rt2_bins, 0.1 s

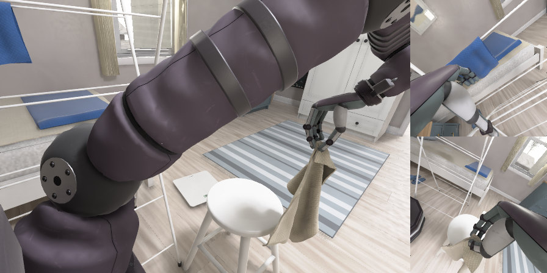R -27 -701 778, 2 22 -98, 100 0 2, 3, tips 17 25 140, 22 43 141, 4 43 141, -13 42 136, -27 45 121. L 535 -101 1007, 0 0 -100, -100 0 0, 114, tips 15 24 137, 21 -109 141, 4 -109 140, -13 -110 136, -28 -111 118. Camera -192 -141 1024, 65 -62 -44, -66 -75 6

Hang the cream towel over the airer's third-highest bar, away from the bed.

0 137 128 118 128 128 128 254 128 128 128 128 128 128 128 128 128 128 128 128 128 128 128 128 128 128 128 128 128 0 128 128 128 128 128 128 128 128 128 128 128 128 128 128 128
